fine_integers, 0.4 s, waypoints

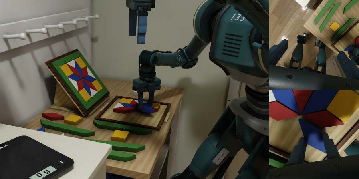R 293 -284 55, 0 -1 -100, -95 -30 0, 37. L 415 38 415, 0 0 -100, 0 -100 0, 110. Base. Camera 597 877 567, -20 -92 -35, -98 20 4
29288,-28359,5460,25253,-18573,110,3714,41479,3815,41451,-31414,-5,0,11000,0,0,0

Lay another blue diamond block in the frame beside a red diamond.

29484,-28399,4660,25139,-18784,32,3405,41462,3797,41408,-31415,-6,-2,11000,-7,-22,2
